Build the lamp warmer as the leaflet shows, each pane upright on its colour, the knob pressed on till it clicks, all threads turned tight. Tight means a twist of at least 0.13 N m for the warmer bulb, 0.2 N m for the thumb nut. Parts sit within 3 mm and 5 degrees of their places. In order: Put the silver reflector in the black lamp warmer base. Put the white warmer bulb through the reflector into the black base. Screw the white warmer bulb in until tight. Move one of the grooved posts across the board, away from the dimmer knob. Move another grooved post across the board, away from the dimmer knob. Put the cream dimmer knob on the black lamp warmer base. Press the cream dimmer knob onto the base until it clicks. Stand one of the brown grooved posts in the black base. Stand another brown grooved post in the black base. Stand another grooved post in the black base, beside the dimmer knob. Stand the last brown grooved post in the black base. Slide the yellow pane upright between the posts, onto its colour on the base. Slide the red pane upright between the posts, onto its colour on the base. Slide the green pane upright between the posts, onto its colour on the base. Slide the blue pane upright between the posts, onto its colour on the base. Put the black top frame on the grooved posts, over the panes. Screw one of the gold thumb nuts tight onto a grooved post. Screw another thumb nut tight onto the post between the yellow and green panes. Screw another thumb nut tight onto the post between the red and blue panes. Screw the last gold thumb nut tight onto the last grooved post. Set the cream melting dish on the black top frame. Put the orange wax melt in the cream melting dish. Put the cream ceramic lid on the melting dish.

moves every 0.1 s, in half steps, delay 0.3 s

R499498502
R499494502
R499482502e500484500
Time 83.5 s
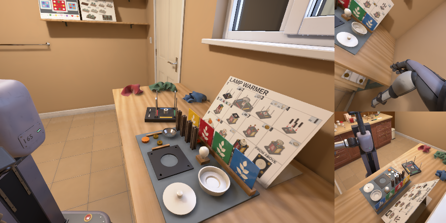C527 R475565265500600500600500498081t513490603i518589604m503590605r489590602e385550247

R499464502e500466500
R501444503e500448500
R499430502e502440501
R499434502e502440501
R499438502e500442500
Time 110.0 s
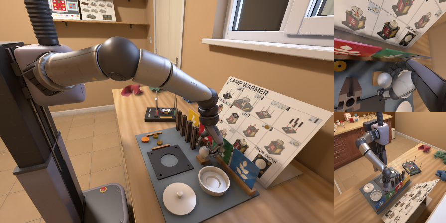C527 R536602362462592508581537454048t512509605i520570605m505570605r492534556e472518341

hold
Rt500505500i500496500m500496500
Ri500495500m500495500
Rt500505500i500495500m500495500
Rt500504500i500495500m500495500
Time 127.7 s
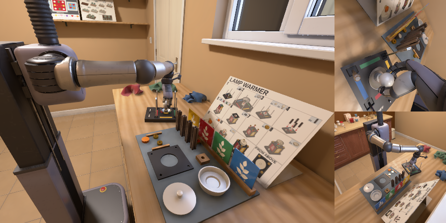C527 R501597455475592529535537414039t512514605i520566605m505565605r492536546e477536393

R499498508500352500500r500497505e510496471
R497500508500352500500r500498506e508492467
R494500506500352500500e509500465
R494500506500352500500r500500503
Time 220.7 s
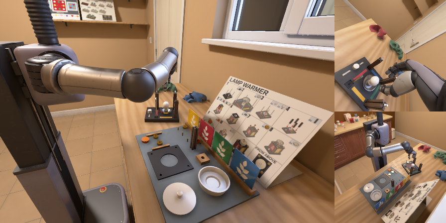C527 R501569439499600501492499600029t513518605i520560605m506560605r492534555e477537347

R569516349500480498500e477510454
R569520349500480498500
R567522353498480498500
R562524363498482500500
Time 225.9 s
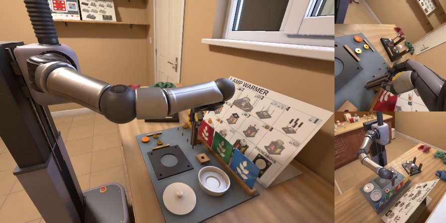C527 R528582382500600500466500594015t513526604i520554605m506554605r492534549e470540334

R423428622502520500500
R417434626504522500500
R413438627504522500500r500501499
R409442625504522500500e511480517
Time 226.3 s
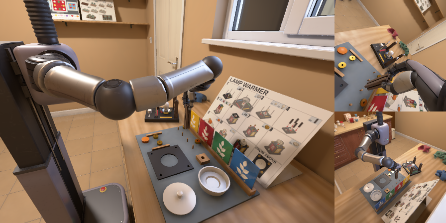C527 R519568397501600500475500597015t513526604i520554605m506554605r492535548e469537332

R407446625504522498500e516480527
R403450623504522498500e521478539
R402452619504522498500e523476546
R408460607502520500500
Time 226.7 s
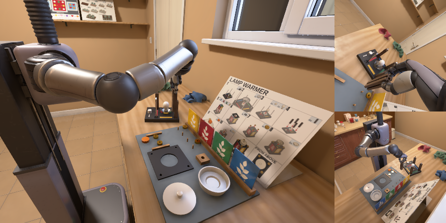C527 R505559417501600502487498599015t513526604i520554605m506554605r491536547e471534335

R420468590502516500500
R441484565502512500500
R461496541
R478504522502504500500
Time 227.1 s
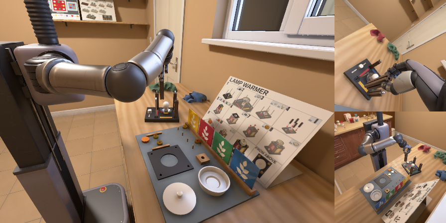C527 R491553435503600503498497600015t513526604i520554605m506554605r491536547e475529342

hold
hold
hold
hold
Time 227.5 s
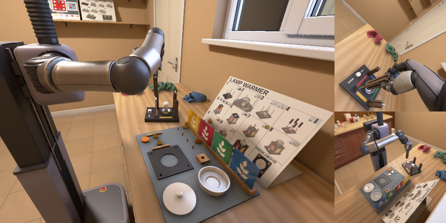C527 R486552440503600503501497600015t513526604i520554605m506554605r491536547e476528345

R498502502502502500500
R498506504502504500500
R496510504502504500500
R496512502502504500500
hold
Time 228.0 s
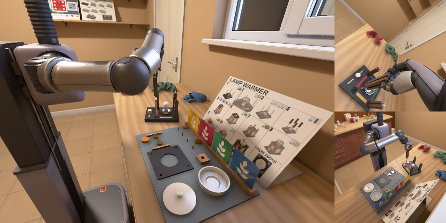C527 R486553441503600504502496600015t513526604i520554605m506554605r491536547e476528345

hold
hold
hold
hold
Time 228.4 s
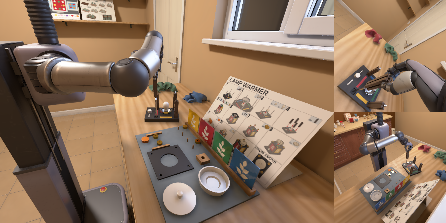C527 R486555441503600505504495600015t513526604i520554605m506554605r491536547e475529344

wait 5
R500500498
R502504498
R500508498
R498512500
R496512500
R496512500
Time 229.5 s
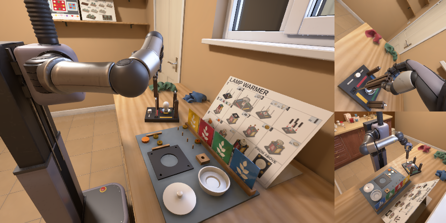C527 R486555440503600505504495600015t513526604i520554605m506554605r491536547e475529343

R496512500
R496514500
R498512500
hold
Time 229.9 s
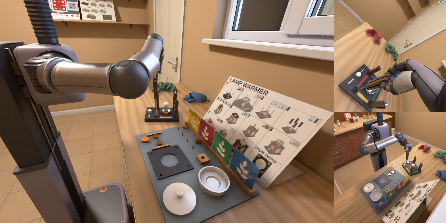C527 R486557440503600505504495600015t513526604i520554605m506554605r491536547e475530343

hold
hold
hold
R498510504498498500500e502508506
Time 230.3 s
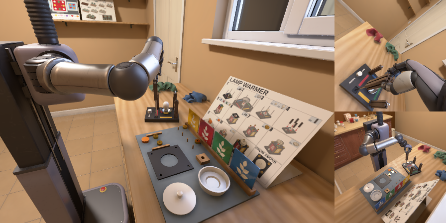C527 R486559440503600505504495600015t513526604i520554605m506554605r491536547e475530342

R501522508496498502500e505512510
R501540510494498504500e507522516
R503554510494500504500
R501572508
R500586506
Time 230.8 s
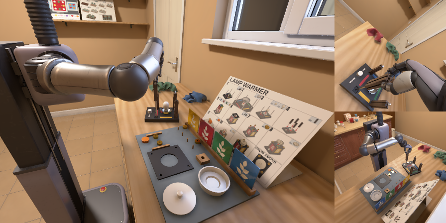C527 R486561440502600504503496600015t513526604i520554605m506554605r491536547e475532344

R498590504
R498586502e498536500
R496574502e498532502
R498560502e498528502
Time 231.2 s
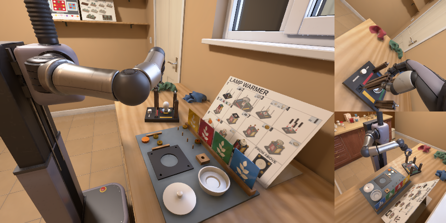C527 R487573441500600502503498600015t513526604i520554605m506554605r491536547e476537344

R498542502e498518502
R498528502t503514495m499493497r500501500e498514500
hold
hold
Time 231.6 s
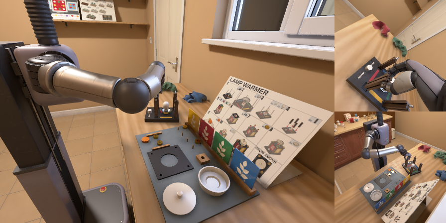C527 R487585441500600502503498600015t513526604i520553605m506554605r491536547e475541344

hold
hold
Rt501511497i499495499m500495498
R496496502t500504499i500498499m500498499
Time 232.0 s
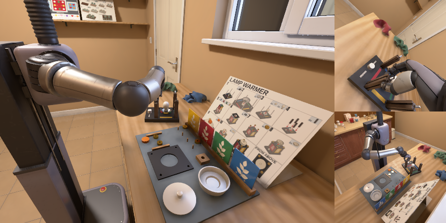C527 R487588441500600502503498600015t514526604i520553605m505553605r491537547e475542344

Rt500499500i500501500m500501500
R498492502t500498500i500502500m500502500
R498478502t501497500i500504500m500503500
R500460500t501497500i500505500m500504500
R512438493500510500500t500496500m500504500r500499504
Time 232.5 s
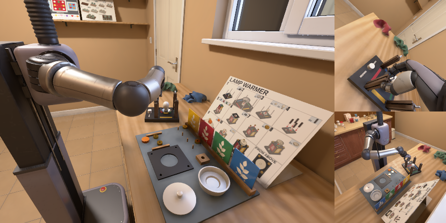C527 R487587441501600502503498600018t513524605i520554605m506554605r491537547e475542344

R529426482502522500500t499497500r500497505
R556432466504542500500m500502500r500498505e488474469
R579450452506560500500i500501500r500499504e481484457
R596472443508572497500r500500504
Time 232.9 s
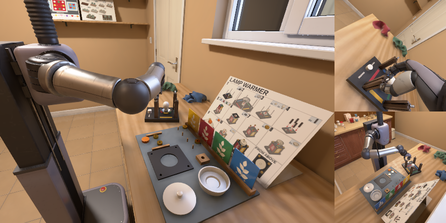C527 R488581441501600502505498600026t514520605i520559605m506559605r492536549e475538343

R604488438508578497500
R606500438508578495500
R606506438508578493500
R604510438506578494500e491508485
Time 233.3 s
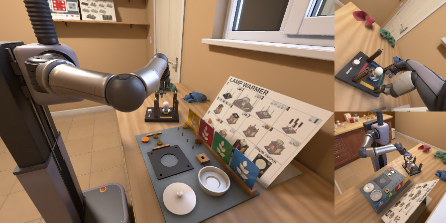C527 R500573433502600505537494593029t513519605i520560605m506560605r492534554e472536337

R602516438506578494500
R594520443504572494500
R583522452503564492500
R563522463502550494500
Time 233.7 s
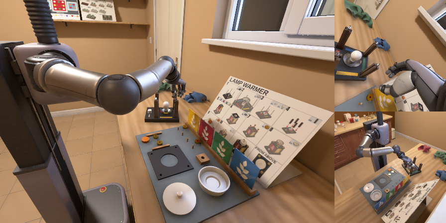C527 R518574423507599507572490569029t513519605i520560605m506560605r492534555e470536334

R544522475502536494500
R525514486
R512508493500510498500
R502502498
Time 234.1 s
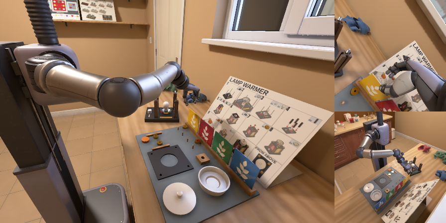C527 R531578415513599506591486540029t513519605i520560605m506560605r492534555e471538335

hold
hold
hold
hold
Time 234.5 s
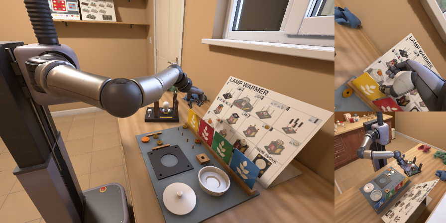C527 R534580414514599505593485534029t513519605i520560605m506560605r492534555e471538336

R498514502t500505500i500496500m500496500
R498532502
R498552502t500505500i500496500m500496500
R498560502t500504500i500496500m500496500e498528502
R498554502t500503499i500499500m500499500
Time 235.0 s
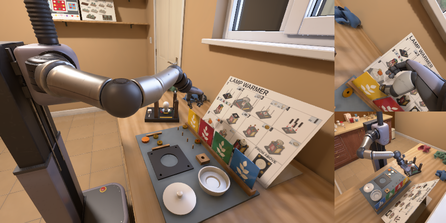C527 R534582414514599505593485534023t513522605i520557605m506557605r492534555e471539336

R498544502t500501500i500498500m500498500
R498526502t500504499
Rt499500500
Rt500504499i499498500m500498500
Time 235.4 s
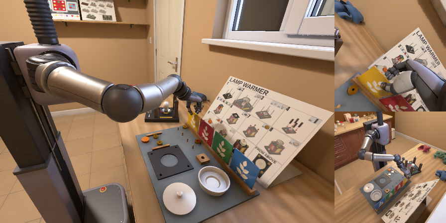C527 R534590414514599505593485534016t513526604i520555605m506554605r492534555e471543336

Rt500498500i500499500m500500501
hold
Ri500501500
Rt500503501i500496500m500494500
Rt500503500
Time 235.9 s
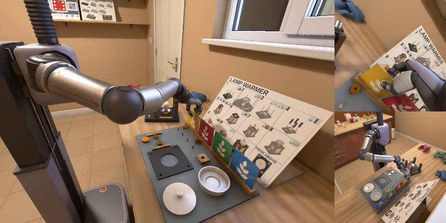C527 R534592414514599505593485534013t513527604i520552605m506553605r492534555e471543336

Rt500504500i500495500m500494499
Rt500504500i500495500m500494499
Ri500495500m500494500
Rt500504500i500495500
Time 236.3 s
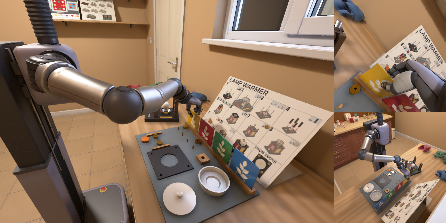C527 R534592414514599505593485534008t513528604i520549605m506548606r492534555e471543336

Rt500506498i499497499m499498498
Rt502519492i498492496m499492494r500500498
Rt504530484i497487493m498486491
Rt505531482i496485492m498484490r500500498
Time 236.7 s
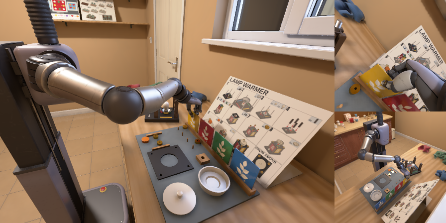C527 R534592414514599505593485534001t513531605i520544606m506543606r492534555e471543336

R498488500t504531482m497483490r500500498
R498468502r500500498
R492442505500494500500i494485492r500500498
R483416513500486500500r500500498
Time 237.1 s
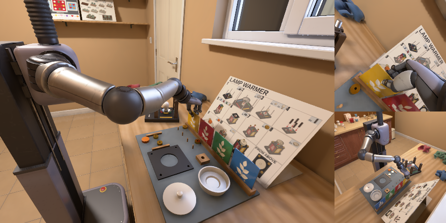C527 R534592414514599505593485534000t513534604i522543605m506543605r492534553e471543336

R468404524500468500500
R449406542500448500500r500500498e495472488
R434416553500432500500
R424428562500422500500m498483489r500501498
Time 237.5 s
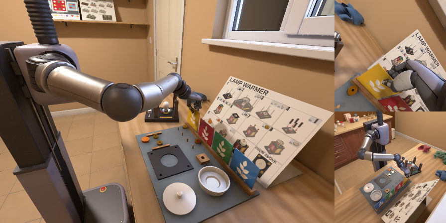C527 R532583415514599506591485538000t513534604i521543605m506543605r492534551e471539335

R422434564500420500500
R421442566500418500500
R421446568500418500500e514492523
R421452568500416500500t505531482r500501499
